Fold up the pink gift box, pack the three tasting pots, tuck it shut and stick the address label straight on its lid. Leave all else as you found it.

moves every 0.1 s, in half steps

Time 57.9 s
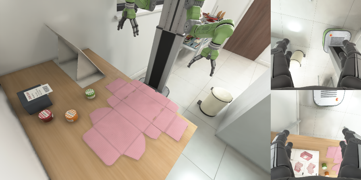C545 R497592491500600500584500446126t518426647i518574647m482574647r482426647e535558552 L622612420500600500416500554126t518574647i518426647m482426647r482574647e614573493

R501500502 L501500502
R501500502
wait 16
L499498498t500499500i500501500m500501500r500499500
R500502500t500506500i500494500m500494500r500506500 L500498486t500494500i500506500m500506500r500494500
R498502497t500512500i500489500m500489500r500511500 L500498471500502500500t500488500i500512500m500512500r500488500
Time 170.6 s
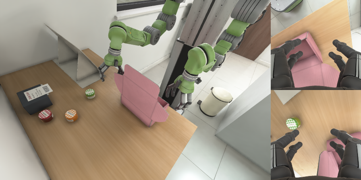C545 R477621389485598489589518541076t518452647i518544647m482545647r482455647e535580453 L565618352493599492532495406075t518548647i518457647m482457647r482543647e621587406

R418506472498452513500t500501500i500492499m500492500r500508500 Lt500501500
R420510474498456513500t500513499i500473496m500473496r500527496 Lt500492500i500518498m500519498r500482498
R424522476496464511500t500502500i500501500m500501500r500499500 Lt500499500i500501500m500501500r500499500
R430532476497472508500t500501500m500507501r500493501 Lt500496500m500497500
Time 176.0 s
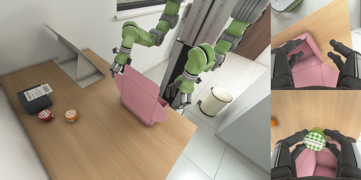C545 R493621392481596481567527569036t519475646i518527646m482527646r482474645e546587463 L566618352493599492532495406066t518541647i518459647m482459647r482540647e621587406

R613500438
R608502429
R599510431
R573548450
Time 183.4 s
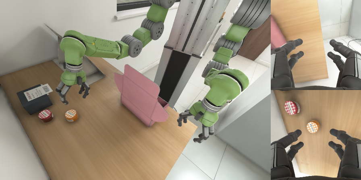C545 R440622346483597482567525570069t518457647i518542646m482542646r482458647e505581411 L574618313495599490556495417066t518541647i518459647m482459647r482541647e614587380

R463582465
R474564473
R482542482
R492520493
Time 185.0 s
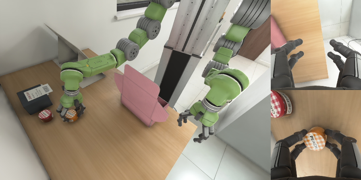C545 R435648339482597481567526570040t518472647i518528647m482529647r482472647e500584406 L574618313495599491556495417066t518541647i518459647m482459647r482541647e614587380

Rt500504498i500494498m500493498r500507498
Rt500511496i500484495m500483495r500516495
Rt500517494i500476492m500475491r500524491
Rr500523492
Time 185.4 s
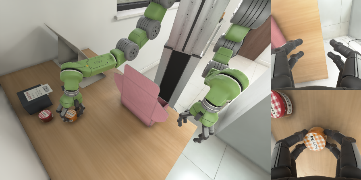C545 R435648339482597481567526570036t519474646i518526646m482527646r482474646e500583406 L574618313495599491556495417066t518541647i518459647m482459647r482541647e614587380

R503494501i500478493m500477492
R503476501
R503454501
R503442501
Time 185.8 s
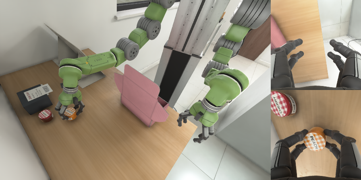C545 R435642339482597481567526570036t519474646i518526646m482527646r482474646e500583406 L574618313495599491556495417066t518541647i518459647m482459647r482541647e614587380

R502444504
R503464501
hold
R503498501
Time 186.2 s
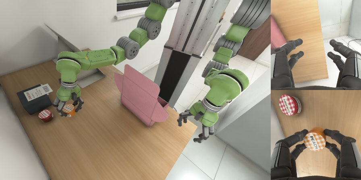C545 R435636339482597481567526570036t519474646i518526646m482527646r482474646e500581406 L574618313495599491556495417066t518541647i518459647m482459647r482541647e614587380

hold
R501492502
R503474501
R505448502
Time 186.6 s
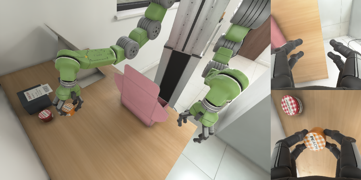C545 R435633339482597481567526570036t519474646i518526646m482527646r482474646e500581406 L574618313495599491556495417066t518541647i518459647m482459647r482541647e614587380

R519418507498496501500
R537398513495490503500
R562394519494484505500
R580400524492478506500
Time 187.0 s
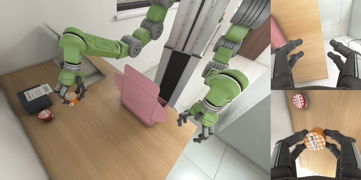C545 R444613342481595476560531574036t519474646i518526646m482527646r482474646e504580409 L574618313496599491556495417066t518541647i518459647m482459647r482541647e614587380

R588404526492476506500
R588406526492476506500
R587408525492476506500
R583414525491476504500
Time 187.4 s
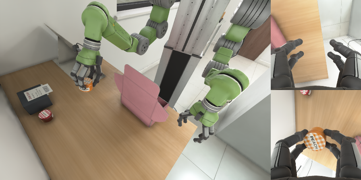C545 R460595346480592467547539580036t519474646i518526646m482527646r482474646e514580417 L574618313495599491556495417066t518541647i518459647m482459647r482541647e614587380

R567430519493480503500
R547450515496486502500
R524474508
hold
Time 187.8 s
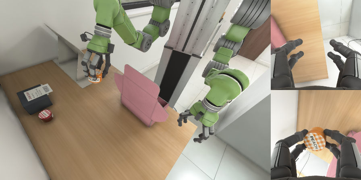C545 R470584349482591461537543582036t519474646i518526646m482527646r482474646e518577420 L574618313495599491556495417066t518541647i518459647m482459647r482541647e613587379

R503500501
hold
B500500499
B494503491
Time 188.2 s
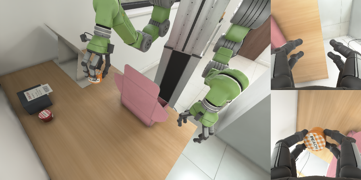C545 R470585350483591462538542582036t519474646i518526646m482527646r482474646e518577420 L574618313495599491555495417066t518541647i518459647m482459647r482541647e613587380

B485508475
B474514458
B467519444
B461522436
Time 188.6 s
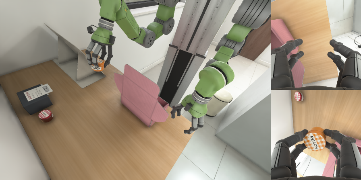C545 R468585369479591464547542578036t519474646i518526646m482527646r482474646e525577435 L568619322495599491546495411066t518541647i518459647m482459647r482541647e615587384

B460523433
B461522436
B467520444
B475515456
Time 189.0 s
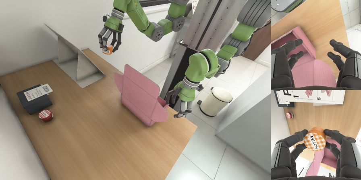C545 R475584408472591469561542567036t519474646i518526646m482527646r482474646e540577458 L562618341493599492527494404066t518541647i518459647m482459647r482541647e619587391

Rt499514496i501478492m501477492r501521493 B485509472
hold
hold
hold
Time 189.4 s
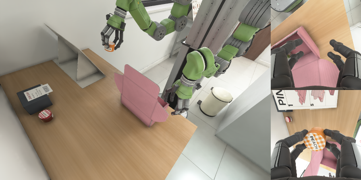C545 R475585413471591470563542565036t518474646i518526646m482527646r482474646e544577463 L560618343492599493524495403066t518541647i518459647m482459647r482541647e620587392

hold
hold
hold
hold
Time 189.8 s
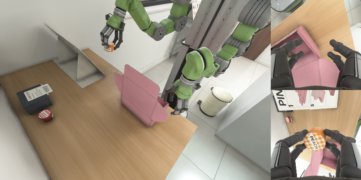C545 R475584413470591470563542565036t518474646i518526646m482527646r482474646e544577463 L560618344492599493524495403066t518541647i518459647m482459647r482541647e620587392

hold
hold
hold
R515508490
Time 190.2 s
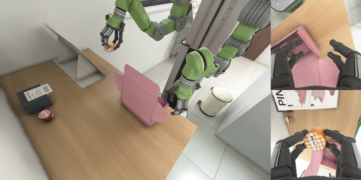C545 R475585413471591470563542565036t518474646i518526646m482527646r482474646e544577463 L560619343493599493524495403066t518541647i518459647m482459647r482541647e620587392

R534518474501500499500
R555532456504500496500
R569542441504500496500
R577550430504500496500
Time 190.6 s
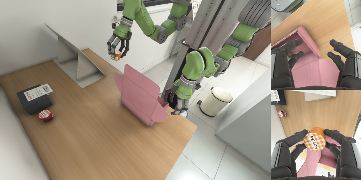C545 R487593402473592472564539566036t518474646i518526646m482527646r482474646e549580461 L560618343492599493524495403066t518541647i518459647m482459647r482541647e620587392

R578552428506500494500
R581552428506500494500
R580552430504498496500
R580552430503498494500
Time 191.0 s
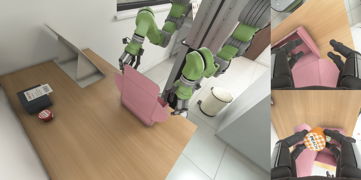C545 R502603389476594476565534567036t518474646i518526646m482527646r482474646e555585457 L560618343493599493524495403066t518541647i518459647m482459647r482541647e620587392

R580552430503500494500
R580552430504500493500
R580552430504500493500
R576556431503500494500
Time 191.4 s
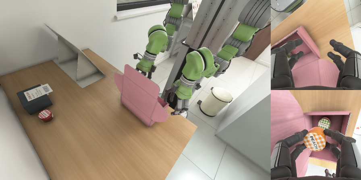C545 R519615374479596480567529569036t518474646i518526646m482527646r482474646e559588450 L560618343492599493524495403066t518541647i518459647m482459647r482541647e620587392

R570566437503498494500
R546586461
R521602484
R504600499
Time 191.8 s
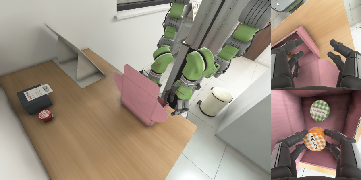C545 R529636364482597482567526570036t518474646i518526646m482527646r482474646e562593447 L560618343492599493524495403066t518541647i518459647m482459647r482541647e620587392

R500582503
R497556503
R497534503t500511497i501483495m501482495r501516496
Rt500504499i500494499m500494499r500506499
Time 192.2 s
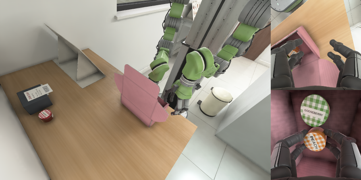C545 R529647364482597481567526570036t519474646i518526646m482527646r482473646e563596449 L560618343492599493524495403066t518541647i518459647m482459647r482541647e620587392

R500502503t500499500i500501500m500501500r500499500
Rt500499500i500501500m500501500r500499500
R500500503t500498500i500501500m500501500r500499500
Rt500498500i500502500m500502500r500498500
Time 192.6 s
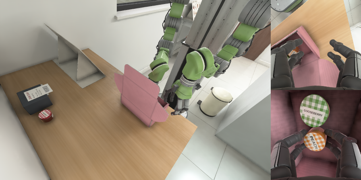C545 R529647364482597481567526570041t519471646i518528646m482529646r482471646e563596449 L560618343492599493524495403066t518541647i518459647m482459647r482541647e620587392

Rt500494500i500506500m500506500r500495500
Rt500490500i500510500m500510500r500490500
Ri500508500m500507500
Rt500496500r500495500
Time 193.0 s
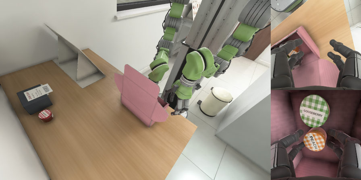C545 R529647364482597481567526569059t519462646i518537646m482537646r482462646e563596450 L560618343492599493524495403066t518541647i518459647m482459647r482541647e620587392

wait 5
R500498503
hold
hold
hold
R501476501t500497500i500503500m500503500r500497500 L513484493496512499500
R501448501e499496496 L528466480489528497500e516476504
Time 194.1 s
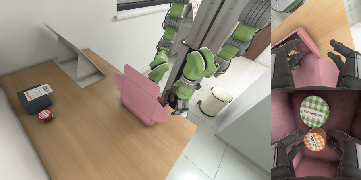C545 R529645364482597481567526569061t519461646i518538646m482538646r482461646e563596450 L561617343493599492521494402066t518541647i518459647m482459647r482541647e620586392

R500414503e499500493 L546444467480546497500e526466508
R496390507t500498500i500503500m500503500r500497500 L562428457475560497500
R482382524t500498500 L569418450473566499500
R465388544 L570416448472568500500
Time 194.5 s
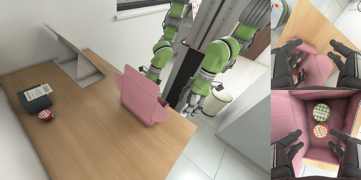C545 R528628365482596480567527569067t519459646i518541646m482541646r482458646e561593447 L571606335489598481487480403066t518541647i518459647m482459647r482541647e627580395

R450400563 L570418448470568502500
R441408571 L565422451472566503500
R434412576 L552438461477552503500
R427414569e485468510 L537456474484536502500e508496486
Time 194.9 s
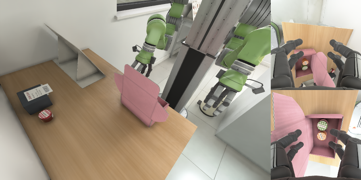C545 R516605380482596480567527569069t519458646i518542646m482542646r482457646e557586450 L586587323473592470443460428066t518541647i518459647m482459647r482541647e634576395

R413424543 L518478487492518500500
R398436512 L507492496497506500500
R392456478503502500500 L500500500
R396478454
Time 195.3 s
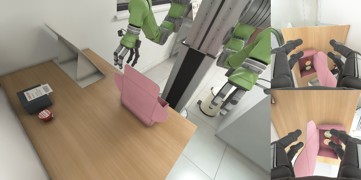C545 R495592383483597481567526569069t519458646i518542646m482542646r482457646e545575445 L588585321470590469437457435066t518541647i518459647m482459647r482541647e634576393

R419490451
R446494464
R474496483
hold
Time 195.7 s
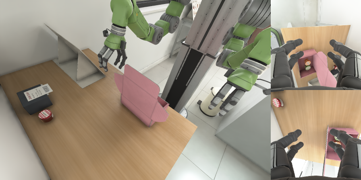C545 R482590375483597482568525569069t519458646i518542646m482542646r482457646e535571436 L588585321471591469437458435066t518541647i518459647m482459647r482541647e634576394

R503498503
hold
hold
B504498500
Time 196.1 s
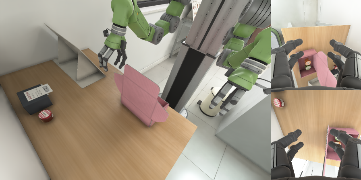C545 R483590375482597481568526569069t519458646i518542646m482542646r482457646e535572436 L588585321471591469437457435066t518541647i518459647m482459647r482541647e634576394

B512494500
B522490500
B531486500
B538483500
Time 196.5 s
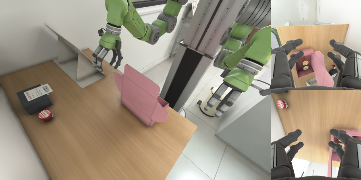C545 R475590372482596481567526569069t519458646i518542646m482542646r482457646e527572433 L581584318470590469437457435066t518541647i518459647m482459647r482541647e626576390

B545480500
B549477500
B552476500
B553475500
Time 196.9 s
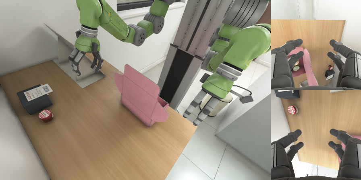C545 R453591363482597482568526569069t519458646i518542646m482542646r482457646e506572425 L559585309471591469437458435066t518541647i518459647m482459647r482541647e605576382

B554475500
B552476500
B549478500
B544480500
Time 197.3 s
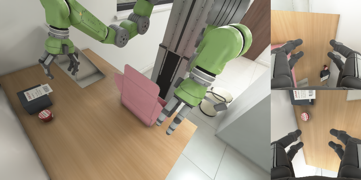C545 R433591356482597481568526569069t519458646i518542646m482542646r482457646e483572416 L538585301471591469437458435066t518541647i518459647m482459647r482541647e582576373

B538482500
B531486500
B523490500
B514494500
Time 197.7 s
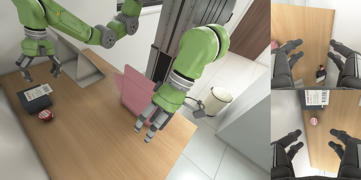C545 R416591349482597481568526569069t519458646i518542646m482542646r482457646e469572411 L521585295471591469437458435066t518541647i518459647m482459647r482541647e568576368

hold
hold
R506498503 B500500500
R499516496500506500500
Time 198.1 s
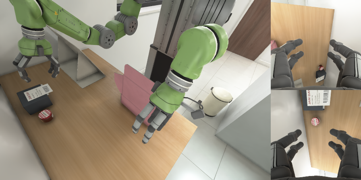C545 R415590349482597481567526569069t519458646i518542646m482542646r482457646e468572410 L521585295471591469437457435066t518541647i518459647m482459647r482541647e567576368

R489542489500514500500
R480572480500522500500
R477594478500528500500
R477604475499532501500
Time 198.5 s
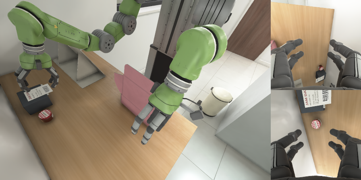C545 R412602345480597484575525561069t519457646i518542646m482542646r482457646e468578408 L520585294471591469437458435066t518541647i518459647m482459647r482541647e566576367

R479606476499532501500
R481606476499526501500
R481602479499516501500
R484580485497508503500
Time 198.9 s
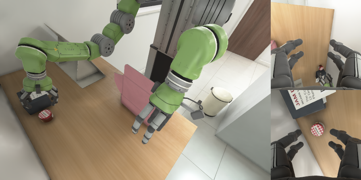C545 R407627339477597489586525544069t519457646i518542646m482542646r482457646e467582406 L521585294471590469437457435066t518541647i518459647m482459647r482541647e566576367

R489554489
R496528496
hold
hold
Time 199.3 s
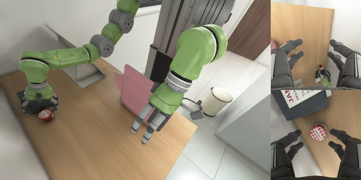C545 R405635338476597489587526542069t519457646i518542646m482542646r482457646e467582406 L520585294471591469437458435066t518541647i518459647m482459647r482541647e566576367

hold
R500522500
R500548497
R501560496
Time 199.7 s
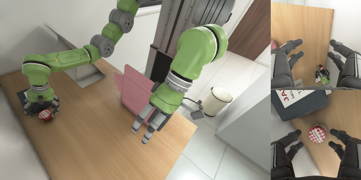C545 R405640337476596489587526542069t519457646i518542646m482542646r482457646e467582406 L520585294471591469437458435066t518541647i518459647m482459647r482541647e566576367

R501554496t500503500i500497500m500497500r500503500
R501532499t500509500i500491500m500491500r500509500
Rt500512500i500488500m500488500r500512500
Rt500512500i500488500m500488500r500512500
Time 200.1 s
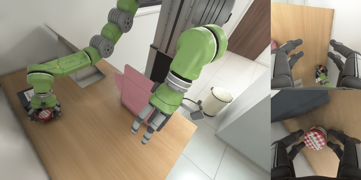C545 R405647336476596489587526542058t519463646i518537646m482537646r482462646e467582405 L520585294471591469437458435066t518541647i518459647m482459647r482541647e566576367

Rt500511500i500489500m500488500r500512500
Rm500493500r500508500
Rt500502499i500495499m500495499r500505499
Rt500509497i500486496m500486496r500513496
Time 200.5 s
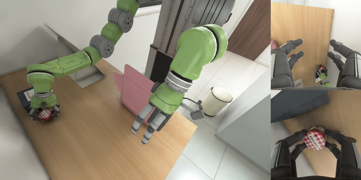C545 R405647336476596488587526542040t519472646i518528646m482528647r482472647e467583405 L520585294471591469437458435066t518541647i518459647m482459647r482541647e566576367

Rt500515495i500477492m500477492r500522492
hold
R501496501i500479493m500479493
R501476501
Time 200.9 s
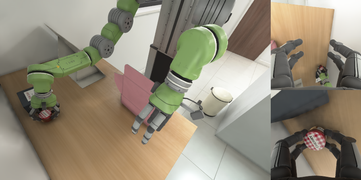C545 R405647337476597489587526542037t519474646i518527646m482526646r482474646e467583405 L520585294471591469437458435066t518541647i518459647m482459647r482541647e566576367

R501454501
R501442501500500500500
R501448504
R500464503
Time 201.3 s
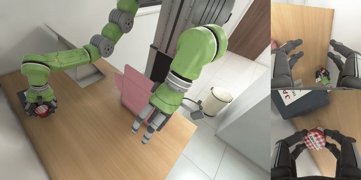C545 R405637337476596488587527542037t519474646i518527646m482526646r482474645e467582405 L520585294471591469437458435066t518541647i518459647m482459647r482541647e566576367

hold
hold
hold
R501480501
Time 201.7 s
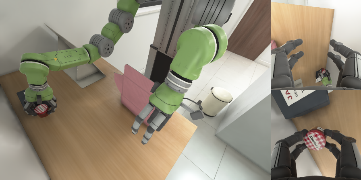C545 R405636337476596489587526542037t519474646i518527646m482526646r482474645e467581405 L520585294471591469437458435066t518541647i518459647m482459647r482541647e566576367

R501458504
R504432516
R512418534501500499500
R525422561
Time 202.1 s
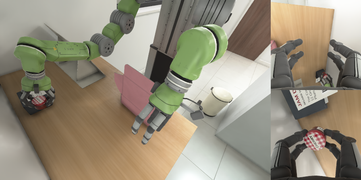C545 R407621341476597489587526542037t519474646i518527646m482526646r482474645e467581406 L520585294471591469437458435066t518541647i518459647m482459647r482541647e566576367

R536436583
R542448594
R543450596
R542452592
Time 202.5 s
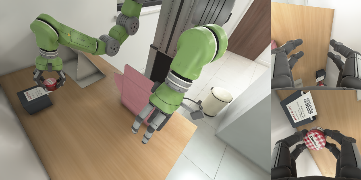C545 R415610360476596488587527542037t519474646i518527646m482526646r482474645e473587417 L520585294471591469437458435066t518541647i518459647m482459647r482541647e566576367

R539456583
R530464566
R522476546
R512486525
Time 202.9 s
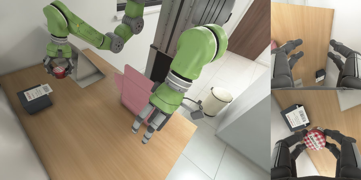C545 R420604372476596488587526542037t519474646i518527646m482526646r482474645e479586426 L520585294471591469437458435066t518541647i518459647m482459647r482541647e566576367

Re509488508
R500500503500500500500
hold
Rt499513496i501479493r501519494
hold
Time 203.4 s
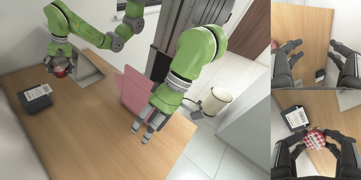C545 R421604373477597488587526542037t519474646i518527646m482526646r482474645e479586427 L520585294471591469437458435066t518541647i518459647m482459647r482541647e566576367

B494503500
B484507500
B473512500
B463516500
